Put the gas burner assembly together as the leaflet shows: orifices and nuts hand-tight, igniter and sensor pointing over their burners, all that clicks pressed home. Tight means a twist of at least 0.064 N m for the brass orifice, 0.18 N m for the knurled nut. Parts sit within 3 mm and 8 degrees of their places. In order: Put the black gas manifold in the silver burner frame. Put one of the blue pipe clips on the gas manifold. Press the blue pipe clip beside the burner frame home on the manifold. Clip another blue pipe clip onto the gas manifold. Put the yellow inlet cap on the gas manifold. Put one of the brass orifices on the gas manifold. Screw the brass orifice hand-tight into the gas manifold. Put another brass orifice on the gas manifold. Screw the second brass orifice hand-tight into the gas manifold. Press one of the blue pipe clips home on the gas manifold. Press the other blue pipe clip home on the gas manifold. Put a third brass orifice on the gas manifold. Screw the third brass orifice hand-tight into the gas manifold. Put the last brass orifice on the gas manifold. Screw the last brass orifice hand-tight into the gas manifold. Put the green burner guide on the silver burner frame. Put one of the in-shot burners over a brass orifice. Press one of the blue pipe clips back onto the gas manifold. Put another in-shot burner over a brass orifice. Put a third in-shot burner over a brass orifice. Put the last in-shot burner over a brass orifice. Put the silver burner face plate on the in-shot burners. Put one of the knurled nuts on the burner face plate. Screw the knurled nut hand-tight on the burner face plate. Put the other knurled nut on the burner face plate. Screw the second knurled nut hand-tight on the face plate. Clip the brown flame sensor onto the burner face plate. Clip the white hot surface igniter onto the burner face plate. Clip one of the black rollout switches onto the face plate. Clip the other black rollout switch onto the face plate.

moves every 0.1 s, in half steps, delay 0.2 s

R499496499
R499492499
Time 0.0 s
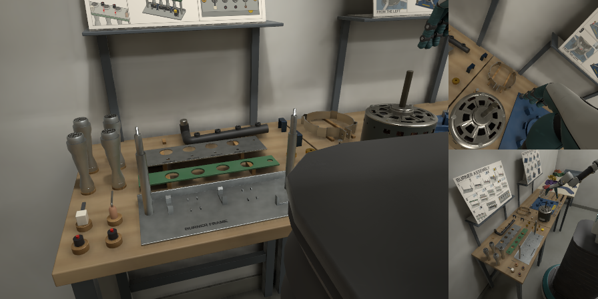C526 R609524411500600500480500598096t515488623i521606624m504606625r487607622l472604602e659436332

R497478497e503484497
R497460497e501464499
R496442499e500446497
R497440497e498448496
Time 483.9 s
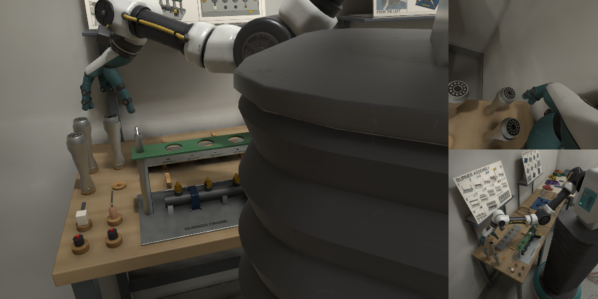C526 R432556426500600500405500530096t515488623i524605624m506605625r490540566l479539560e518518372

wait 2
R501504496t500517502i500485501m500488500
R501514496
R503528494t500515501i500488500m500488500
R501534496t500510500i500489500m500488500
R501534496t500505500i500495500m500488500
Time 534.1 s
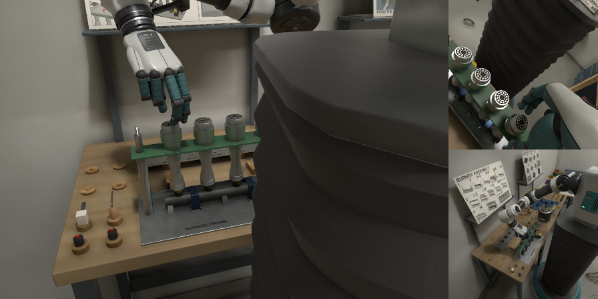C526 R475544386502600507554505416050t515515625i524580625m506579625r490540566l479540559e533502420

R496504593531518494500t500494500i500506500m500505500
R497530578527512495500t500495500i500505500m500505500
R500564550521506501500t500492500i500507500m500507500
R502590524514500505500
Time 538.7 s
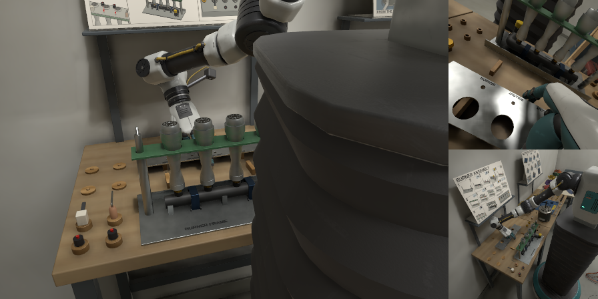C526 R484592435520598506527500404096t515487623i524606624m507606625r490540566l479540559e517511408

Ri500486501m500488500
Rt500497500i500492500m500488500
Rt500507501i500497501m500498500
Rt501527501i499490502m499494500r500500498l500500498
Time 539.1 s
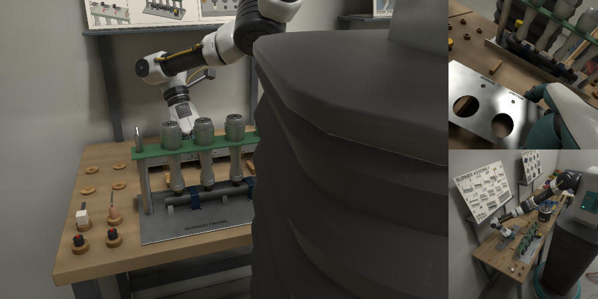C526 R484592435520598506527500404082t515499624i524596625m507595625r490540566l479540559e517511407

Rt503545496i499483501m499486498r500500497
Rt503545494i498475500m499483497r500500497l500500497
Rt504543493i498471500m500482497r500500497
Ri498470500r500500497l501501498
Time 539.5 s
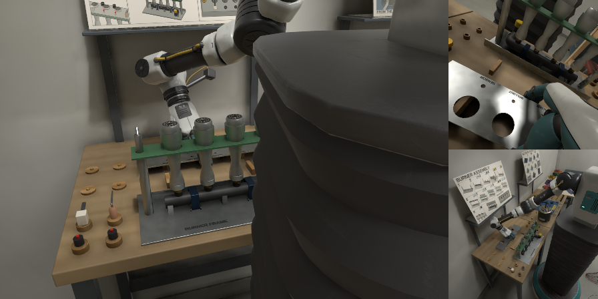C526 R484592435520598506527500404075t514503625i524598625m506589625r490540564l479540557e517511407

Rr500500497l501501498
Rr500500497l500501498
hold
Ri498472500m500485499r500501497l500500498
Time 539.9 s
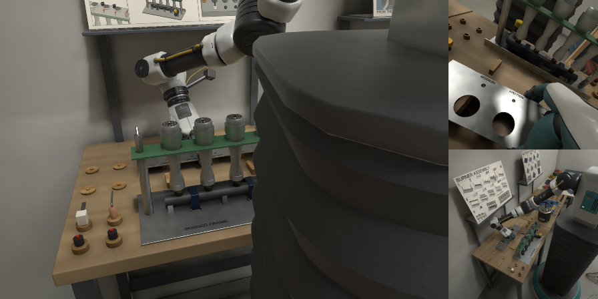C526 R484592435520598506527500404073t515504625i524596625m506587624r490540561l479540555e517511407

hold
Rl500501498
hold
Rr500501499
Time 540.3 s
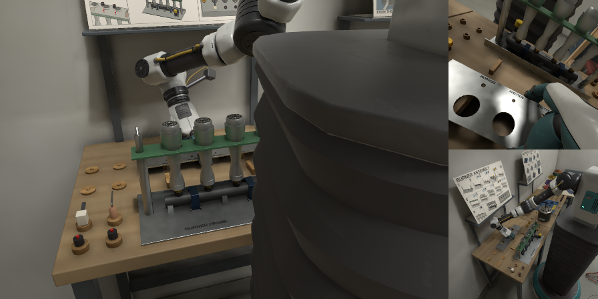C526 R484592435520598506527500404073t515504625i524596625m506587624r490541557l478541551e517511407

R503492497
hold
Rr499502499
R500492497
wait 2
R501488496
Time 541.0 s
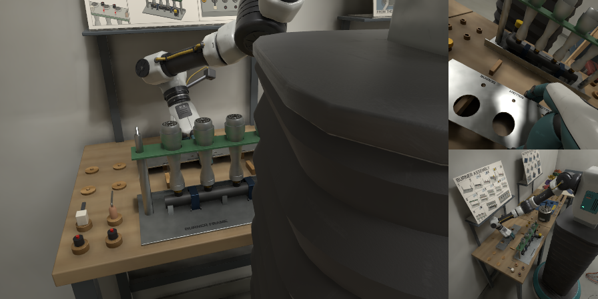C526 R484592435520598506527501404073t515504625i524596625m506587624r490543556l478542551e517511407

R501482496
R503476497
R504474498
R503474497
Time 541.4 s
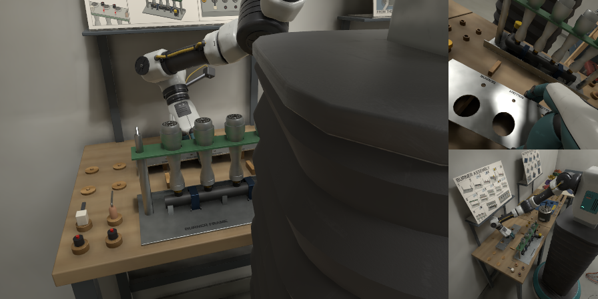C526 R483590435520598506527501404073t515504625i524596625m506587624r490543556l478542551e518511408

R501476496
hold
hold
hold
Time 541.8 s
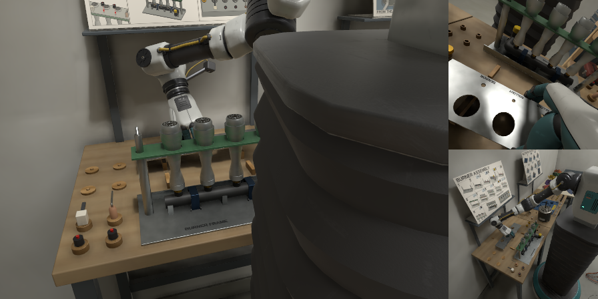C526 R484587435520598506527501404073t515504625i524596625m506587624r490543556l478542551e522510411

hold
hold
hold
R501496499
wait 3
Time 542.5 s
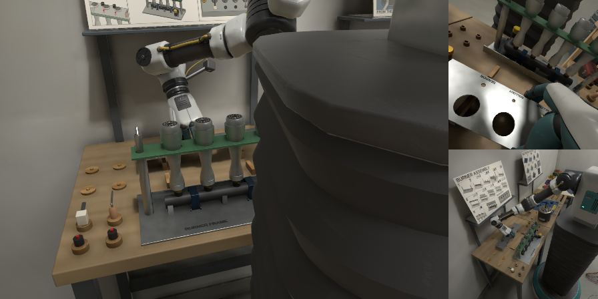C526 R484587435520598506527501404073t515504625i524596625m506587624r490543556l478542551e522510411

R501488493500496497500
R501484490500492497500
R503490489497492497500
R504500493493498499500
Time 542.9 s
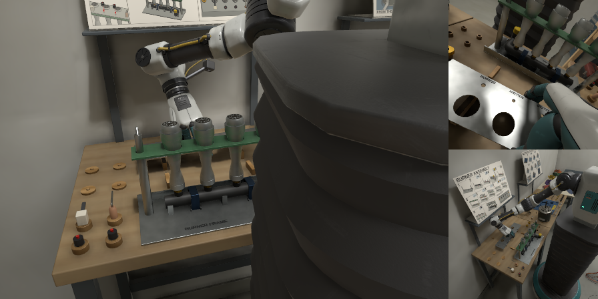C526 R484586435521598506528500404073t515504625i524596625m506587624r490543556l478542551e522510411

R494498497493508499500
R480486500494514500500
R470482496500514497500
R469484492503510494500
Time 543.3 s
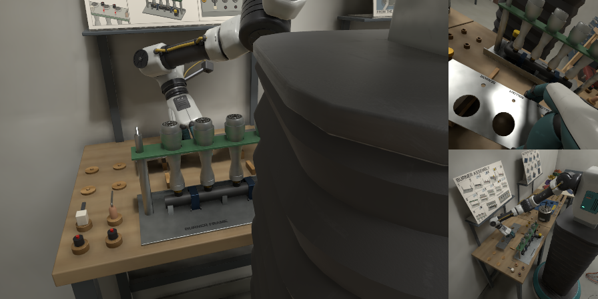C526 R483586434522598502527496404073t515504625i524596625m506587624r490543556l478542551e519510409

R479490491
hold
hold
hold
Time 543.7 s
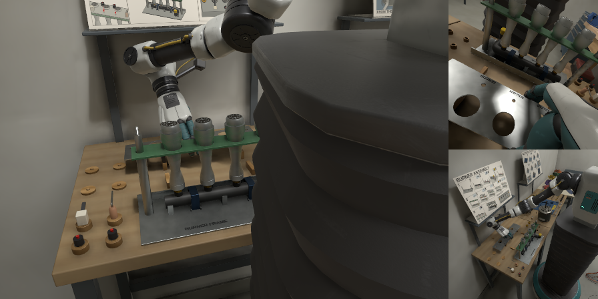C526 R478585433524597502522496402073t515504625i524596625m506587624r490543556l478542551e512509407

hold
hold
hold
hold
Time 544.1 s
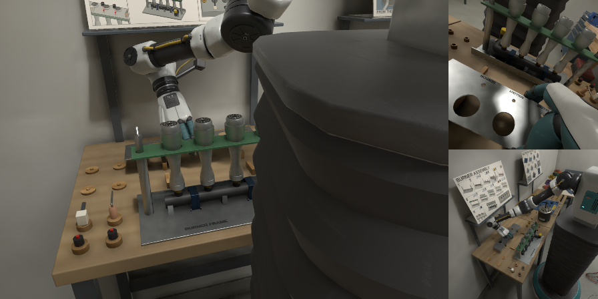C526 R478585433524597502522496402073t515504625i524596625m506587624r490543556l478542551e512509407

R503492497 B499504499
B495514494
B490527489
B487538485
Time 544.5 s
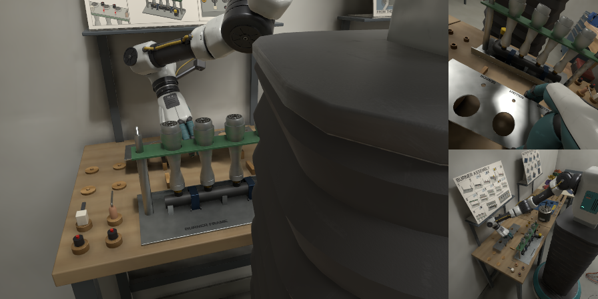C526 R478585433524597501521496402073t515504625i524596625m506587624r490543556l478542551e512509407

B486543483
B486541483
R503494497 B488533486
B493519492
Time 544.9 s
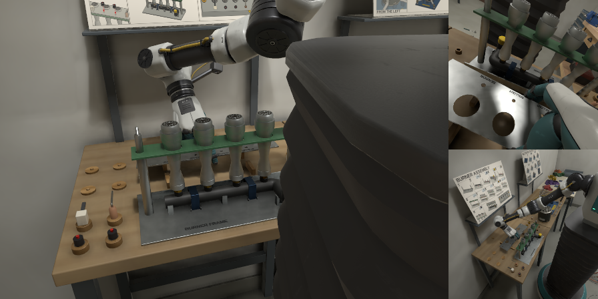C526 R490584419524597501517497402072t515504625i524596625m506587624r490543556l478542551e522509395

R497502509
hold
hold
hold
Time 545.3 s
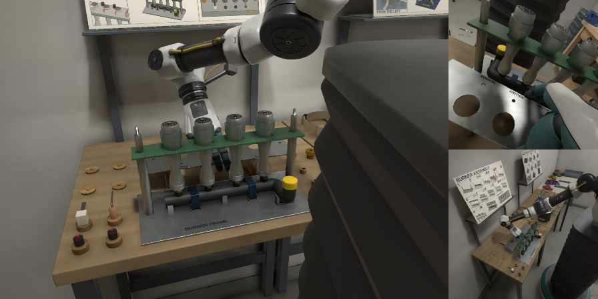C526 R496584413524597501515497401072t515504625i524596625m506587624r490543556l478542551e527508386

hold
hold
R504492496500500500500
hold
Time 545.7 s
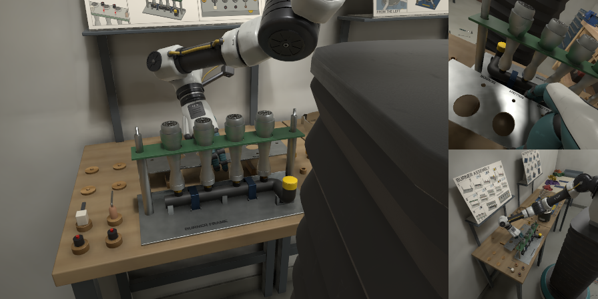C526 R494585414524597500515496401072t515504625i524596625m506587624r490543556l478542551e527509386

hold
R500494497
hold
R501486496504500501500
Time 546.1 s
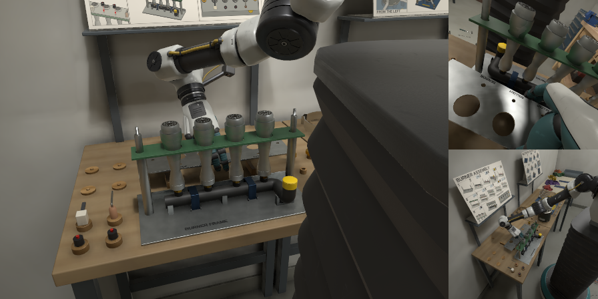C526 R495585414524597500515496401072t515504625i524596625m506587624r490543556l478542551e526508386

R498474493513498504500
R494460492520494505500
R493444493524494507500
R490432499523494508500
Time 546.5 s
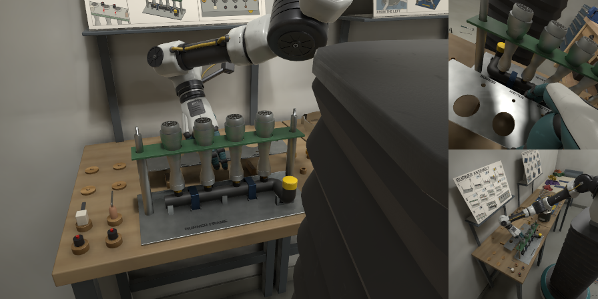C526 R494583414524597503516500401072t515504625i524596625m506587624r490543556l478542551e531509387

R490422504519496509500
R490418504513496507500
R494414500509498505500
R500412492502498504500t504541493i497472500
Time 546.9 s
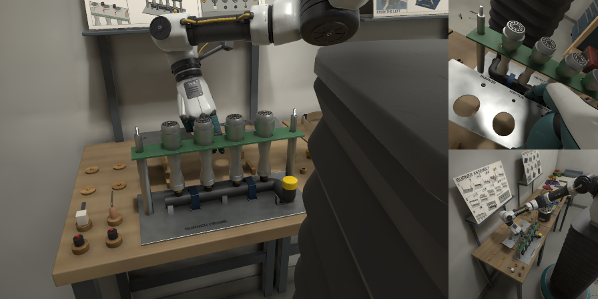C526 R492570415517596520519517403072t515504625i524596625m506587625r490543556l478542551e544505394

R504412482496498502500
R505416472490498499500
R505424460484498496500
R506432450481498493500
